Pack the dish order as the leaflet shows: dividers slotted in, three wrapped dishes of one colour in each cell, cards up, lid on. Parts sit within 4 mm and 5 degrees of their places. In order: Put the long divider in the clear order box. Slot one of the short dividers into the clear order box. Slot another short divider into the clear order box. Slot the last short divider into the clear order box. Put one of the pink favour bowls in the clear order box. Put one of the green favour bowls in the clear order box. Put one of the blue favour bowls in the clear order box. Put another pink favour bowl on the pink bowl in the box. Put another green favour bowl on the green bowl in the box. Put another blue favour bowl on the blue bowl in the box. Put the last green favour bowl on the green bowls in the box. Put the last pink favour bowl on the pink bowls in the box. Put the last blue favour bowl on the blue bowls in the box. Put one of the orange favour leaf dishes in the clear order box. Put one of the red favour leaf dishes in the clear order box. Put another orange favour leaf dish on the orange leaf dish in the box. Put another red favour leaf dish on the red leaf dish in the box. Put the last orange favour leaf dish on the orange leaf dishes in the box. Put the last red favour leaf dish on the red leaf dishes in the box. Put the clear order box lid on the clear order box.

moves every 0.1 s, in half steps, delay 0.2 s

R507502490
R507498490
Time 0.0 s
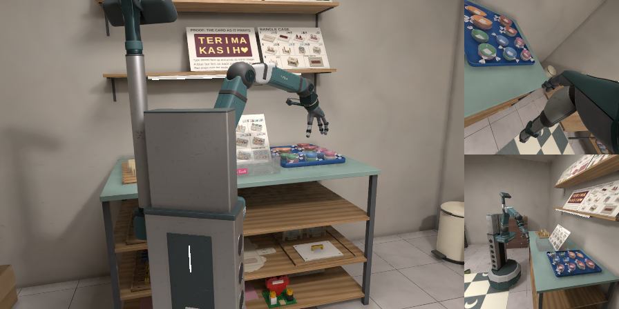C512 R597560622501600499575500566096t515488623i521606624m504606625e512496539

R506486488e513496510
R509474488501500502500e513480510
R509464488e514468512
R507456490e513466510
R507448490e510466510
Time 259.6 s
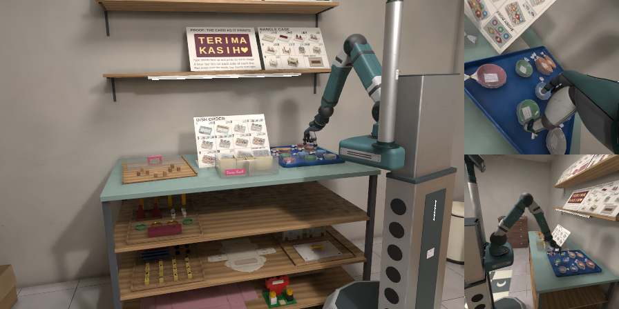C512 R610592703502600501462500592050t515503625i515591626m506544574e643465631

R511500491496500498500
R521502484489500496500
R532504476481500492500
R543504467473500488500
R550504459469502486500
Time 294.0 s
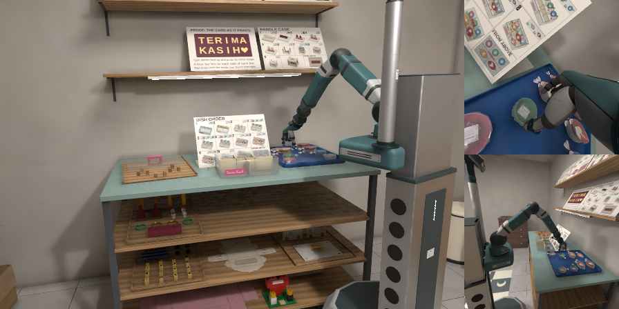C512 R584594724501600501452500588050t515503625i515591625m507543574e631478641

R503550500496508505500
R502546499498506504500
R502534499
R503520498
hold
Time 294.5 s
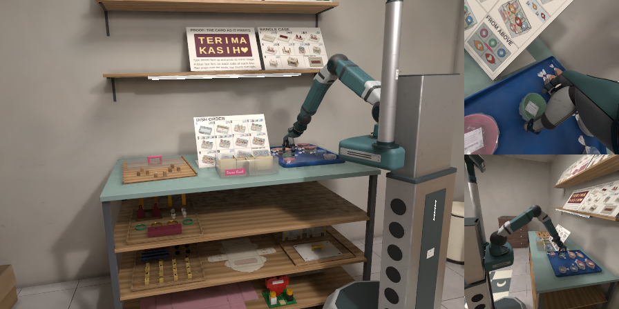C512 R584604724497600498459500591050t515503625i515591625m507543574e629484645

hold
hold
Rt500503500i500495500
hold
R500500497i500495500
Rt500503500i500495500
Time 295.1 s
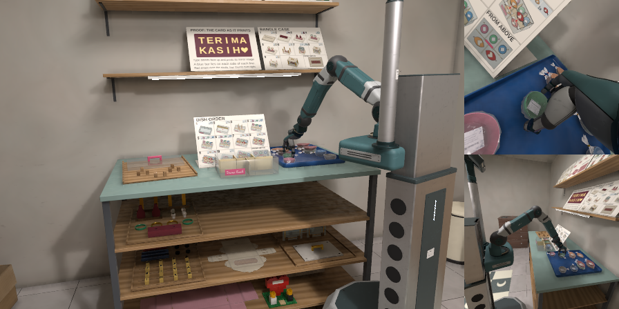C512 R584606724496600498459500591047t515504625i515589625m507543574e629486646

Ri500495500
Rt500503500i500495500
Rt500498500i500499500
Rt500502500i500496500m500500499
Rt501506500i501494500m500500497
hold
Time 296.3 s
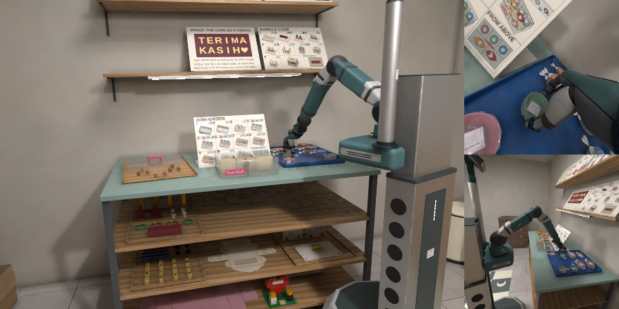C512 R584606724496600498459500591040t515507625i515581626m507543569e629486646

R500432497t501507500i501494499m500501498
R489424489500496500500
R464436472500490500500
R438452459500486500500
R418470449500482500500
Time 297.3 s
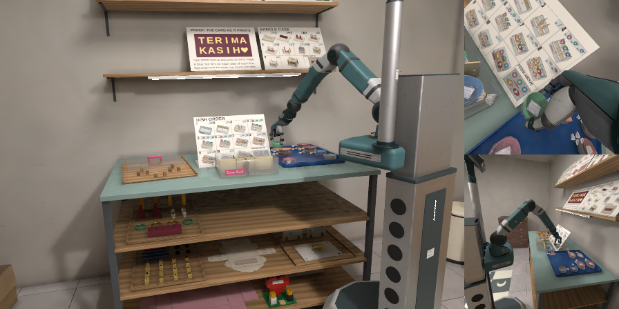C512 R563585710497600499444499583041t515507625i515581625m507544565e625474633

R406494436500480500500
R406494436500480500500
R406498436502482499500
R408498437503482500500
R412500439503484500500
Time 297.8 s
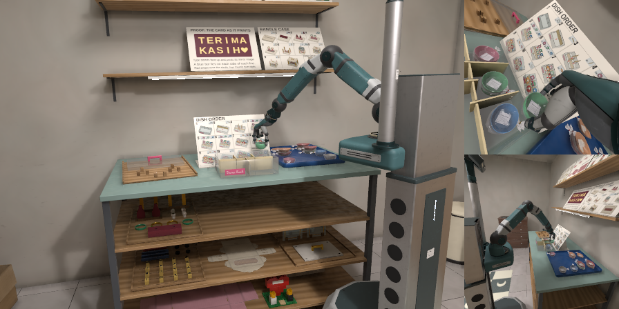C512 R541583697499600498430500572041t515507625i515581625m507544565e615477627

R425498445500486500500
R443500455500490500500
R464500470501494502500
R483502481
hold
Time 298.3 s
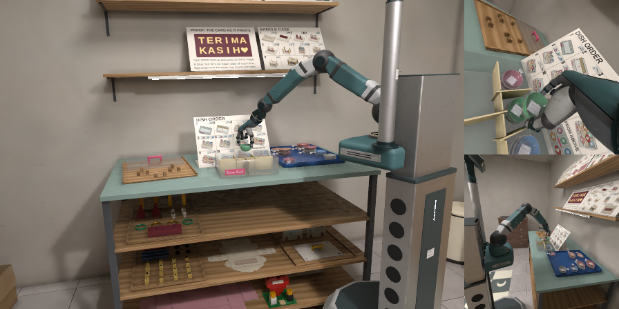C512 R520582683500600499420501560041t515507625i515581625m507544565e607482623

hold
hold
R500506493
R498520491499500498500
R497534492498500497500
R497544492
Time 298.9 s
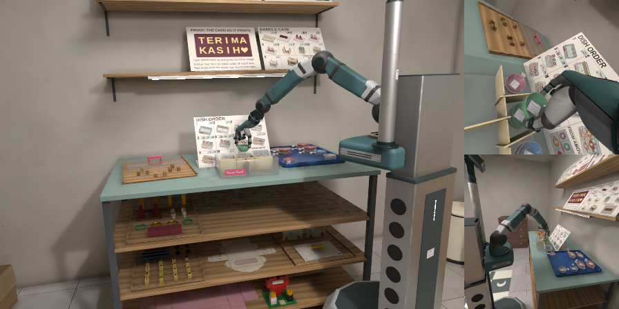C512 R516583681499600499419500558041t515507625i515581625m507544565e606482623

R500544493
R500534493
R500524493
R498516494
R498512494
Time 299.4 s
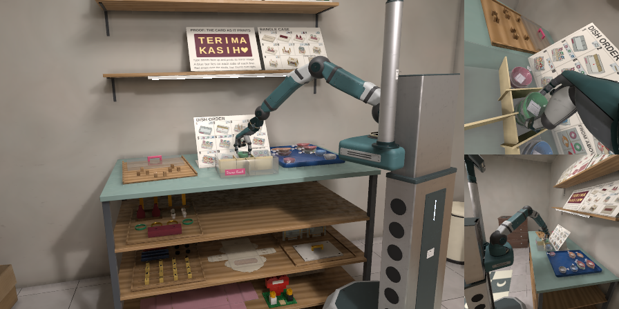C512 R516592681500600498419502558041t515507625i515581625m507544565e602488625

hold
hold
hold
Rt500504500i500496500
Rt500501500i500499500
Rt500498500i500502500
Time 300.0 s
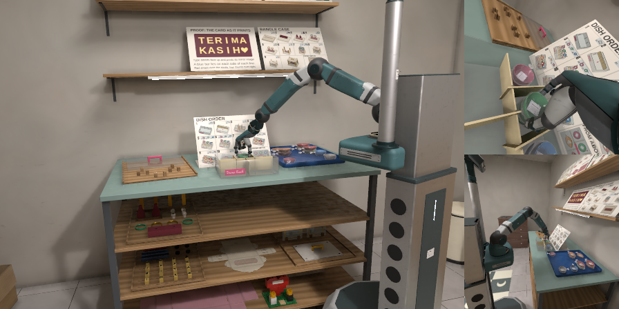C512 R516595681500600498419502558041t515507625i515582625m507544565e602489625

Rt500496500i500504500
Ri500503500
Rt500498500i500504500m500500501
R500498493t500502500i500503500m500499505
R500490493t500502500m500500506
R500482493m500500506
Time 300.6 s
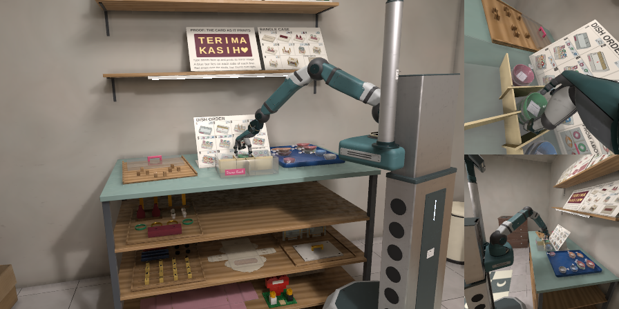C512 R516595681500600498419502558047t515503625i515586625m507544565e602489625

R498472491i500501500m500500504
R497468492
R498470494m500500502
R500480493
hold
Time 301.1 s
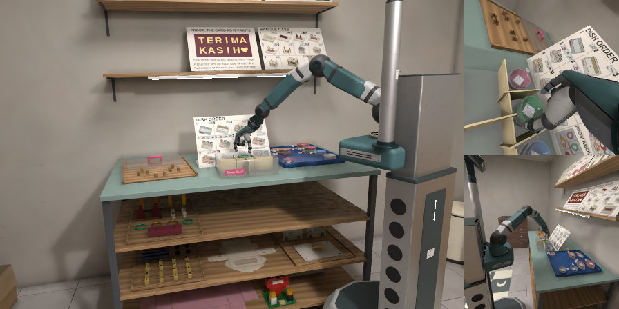C512 R516589681500600498419501558046t515505625i515588625m507544573e603486624

hold
hold
R506498495500502500500t500497500i500503500
R526492500500504500500
R549486505502506499500
R574484511502508499500
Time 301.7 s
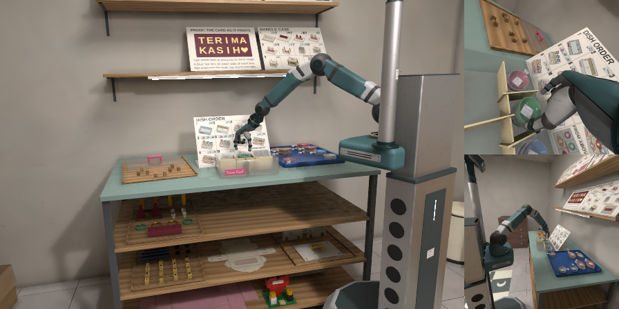C512 R517587681500600498419502559047t515505625i515589625m507544574e604484624

R592486515502512499500
R605490518502514499500
R609496520502514499500
R610506521502514499500
R608514523502516499500
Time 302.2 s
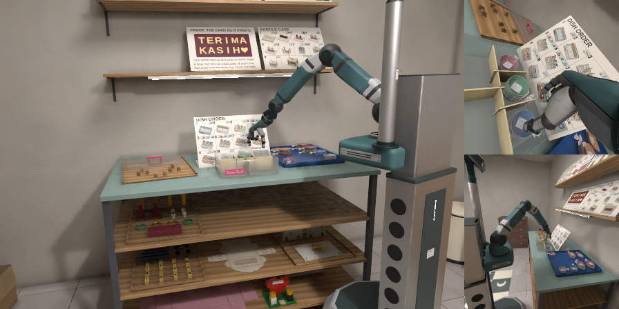C512 R537583686500600499425501566050t515502625i515591625m507544574e615474623

R608522523502516499500
R605530522502516499500
R599536520500516497500
R586534517500514497500
R565528513502510499500
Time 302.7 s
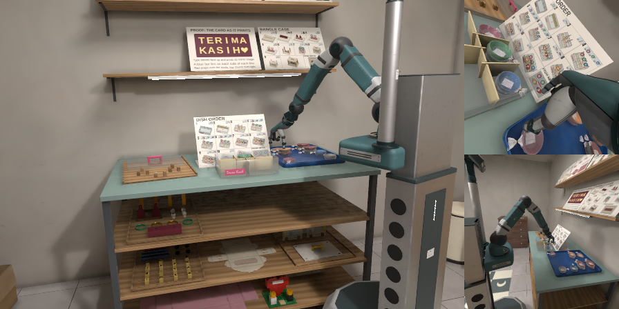C512 R566588692500600500435500576050t515502625i515591625m507544574e626468625

R543518510502506499500
R521510504
hold
hold
hold
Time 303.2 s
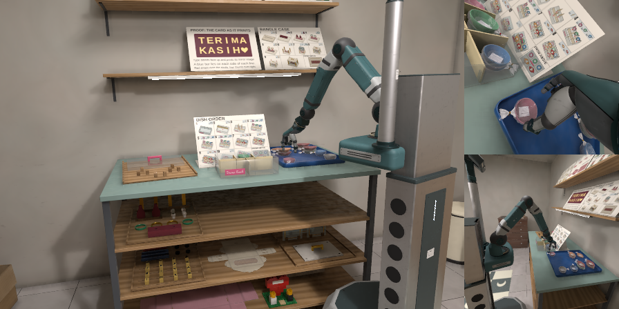C512 R580594696501600501441500581050t515502625i515591625m507544574e630469629

R502506499
R502520499
R500536500
R500548500
R500548497
R500538497501500502500
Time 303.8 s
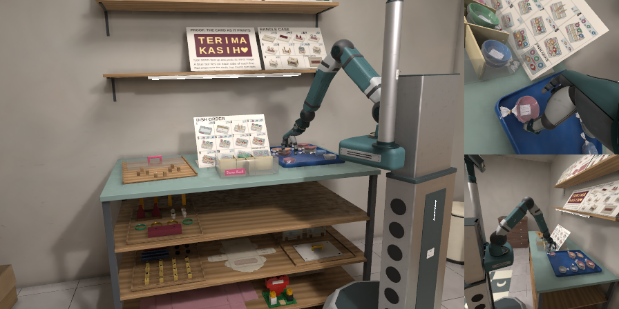C512 R581598696502600501441500581050t515502625i515591625m507544574e629471631

R500524497
hold
hold
hold
Rt500503500i500495500
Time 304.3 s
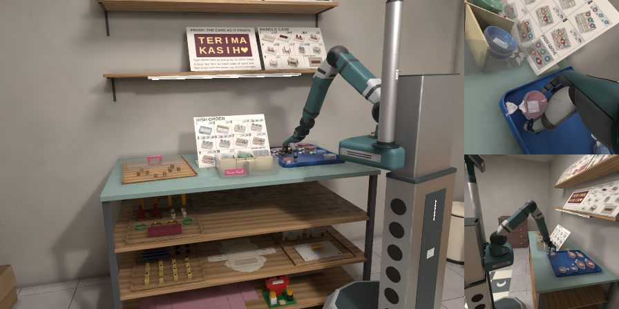C512 R581606696502600501442500581050t515502625i515591625m507544574e626476636

hold
Rt500504500i500495500
Rt500503500i500495500
Rt500503500i500495500
Rt500503500i500495500
Rt500499500i500499500
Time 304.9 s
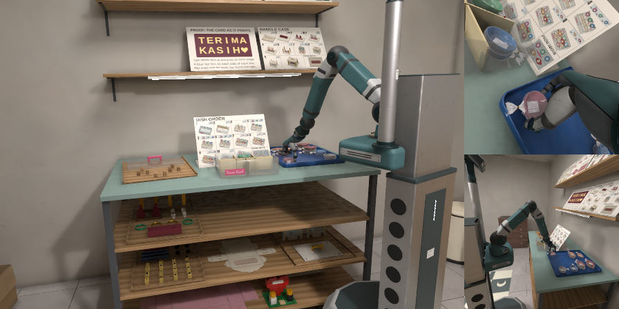C512 R581606696501600501442500581043t515506625i515585625m507544574e626476636

Rt500504500i500495500m500500499
Rt500506500i500494500m500500497
Ri500493500
Rt500507500m500500497
Rm500500497
Rm500500497
R500494497m500500497
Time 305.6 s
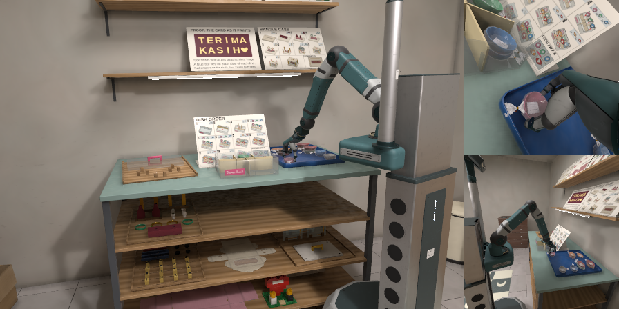C512 R581606696501600501442500581041t515507625i515581626m507544571e626476636

R500476497
R500456497m500500497
R502434499
R509434511500504500500
R522464539500508500500
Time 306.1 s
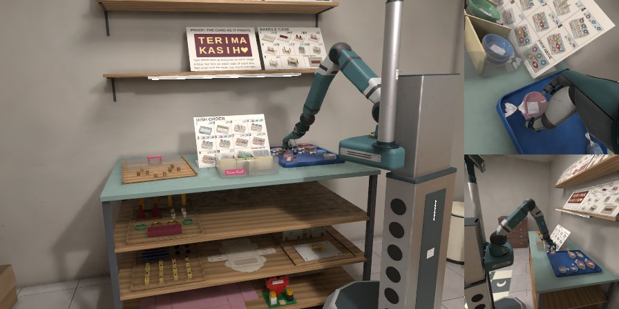C512 R580599696501600501442500581041t515507625i515582626m507544566e628473633

R527504552500510500500
R520540540500508500500
R512556519500504500500
R508554507
R506542501
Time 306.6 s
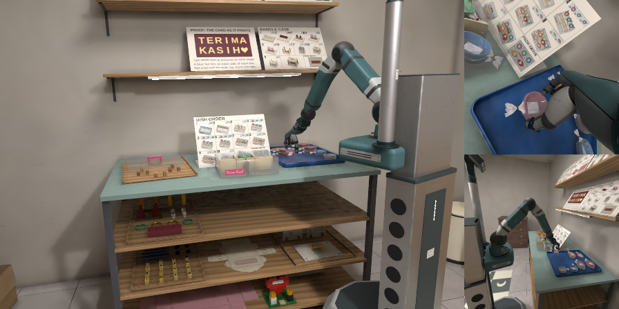C512 R585597705501600501447500585040t515507625i515582626m507544565e631472634

R502528499
R502516499
hold
hold
R502500496
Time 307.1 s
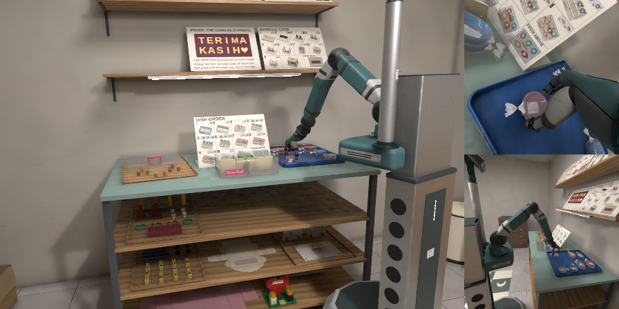C512 R585606706502600501447500585040t515507625i515582626m507544565e629478639

hold
Rt500504500i500496500
Rt500501500i500499500
Rt500498500i500502500
Rt500496500i500504500
Rt500494500i500509500m500500501
Rm500499505
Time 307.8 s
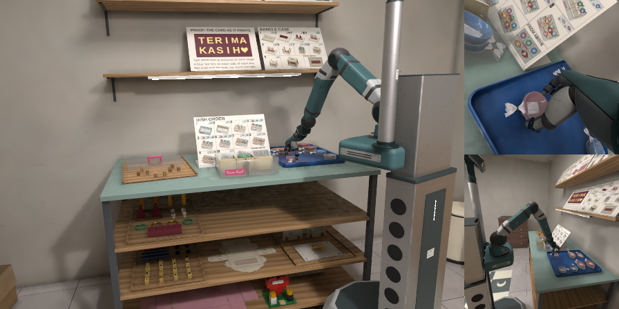C512 R585606706502600501447500585042t515507625i515582626m507544565e629478639

Rt500499500m500500506
Rm500500506
Rm500500504
hold
hold
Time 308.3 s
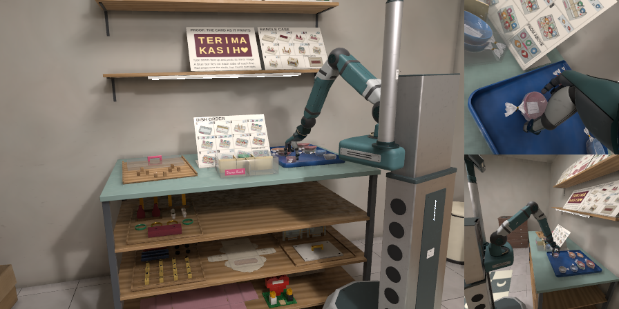C512 R585606706502600501447500585051t515502625i515592626m507544571e629478639

Rm500500501
R500496497
R500482497
R500468497501502502500
R502456496506504508500
R504458495510508513500
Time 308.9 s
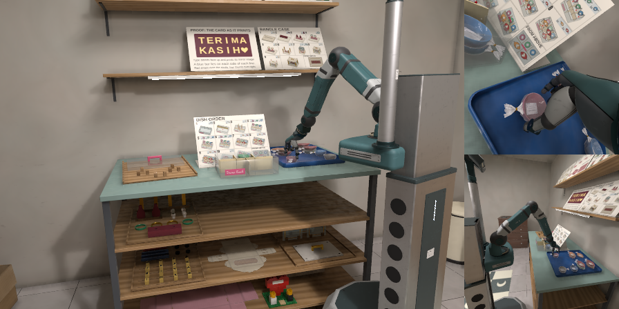C512 R585604706502600501447500585050t515502625i515592626m507543574e629477638

R505474491513514520500
R504488489515516526500
R504496489516516528500
R504496489518514529500
R506496488518514529500
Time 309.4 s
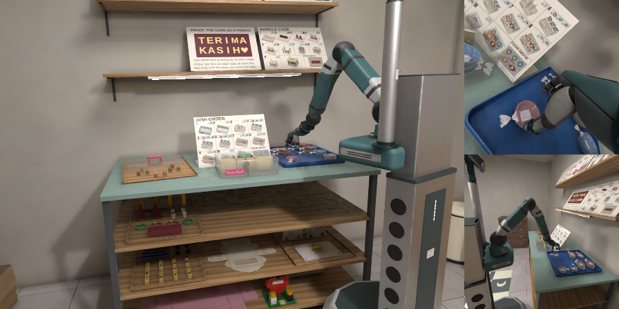C512 R585595705485598513458482589050t515502625i515592626m507543574e632472634

R504498489515512529500
R504498492514510527500
R504500492514508525500
R504500492510506520500
R504500495505504514500
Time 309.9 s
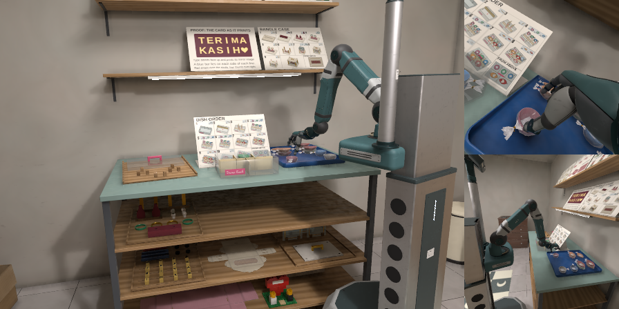C512 R585594703463588529476461589050t515502625i515592626m507543574e631475637

hold
hold
hold
R502516499
R500534500502500499500
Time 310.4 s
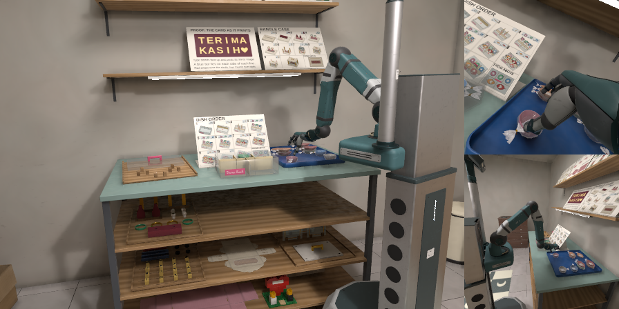C512 R585593703457584533482456588050t515502625i515592626m507543574e630477639

R497546500
R494548499501500502500
R481532502501498504500
R464514505499496506500
R455504514498496507500
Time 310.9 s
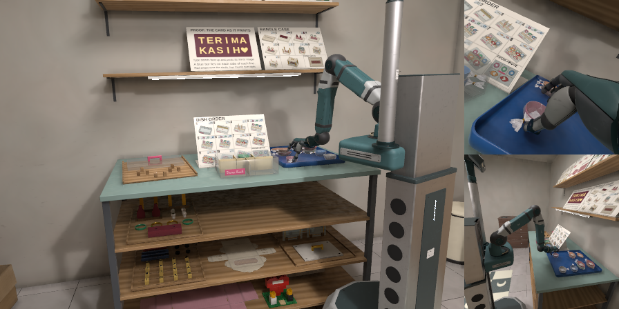C512 R584603703456584533481456588050t515502625i515592626m507543574e626485644

R457500523
R463500534500498503500
R469500539
R479498544
R488498547500502497500
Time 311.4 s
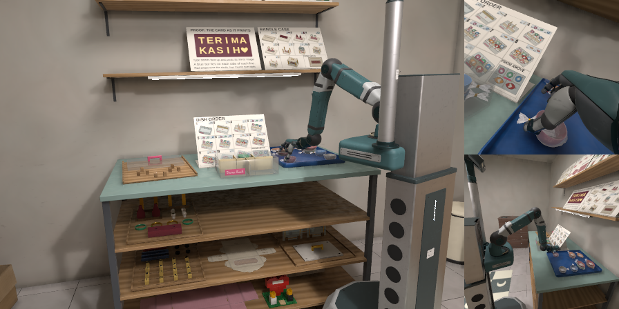C512 R573604710452582531481456588050t515502625i515592626m507543574e622489645

R501500547502502496500
R509500548501504494500
R520498545502504493500
R527498542502504493500
R529500531502504493500
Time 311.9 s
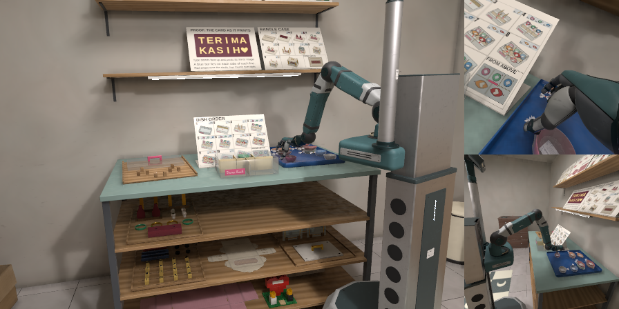C512 R571604721455583532481456588050t515502625i515592626m507543574e623492647

R526500520501502494500
R513488507
R502474496
R502462483495496494500
R511458471489494483500
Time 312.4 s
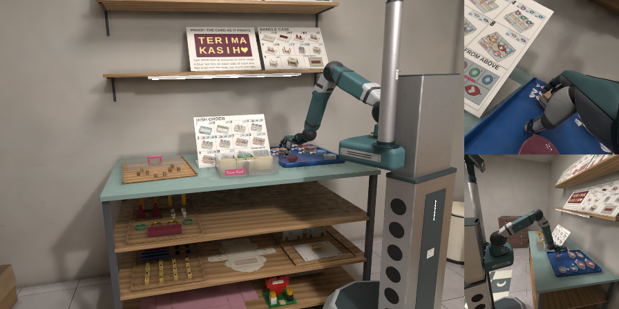C512 R576602729460585534481456588050t515502625i515592626m507543574e626492649

R516466462485492477500
R520484457482490473500
R520492457481488472500
R520494457481486472500
R520494460482486473500
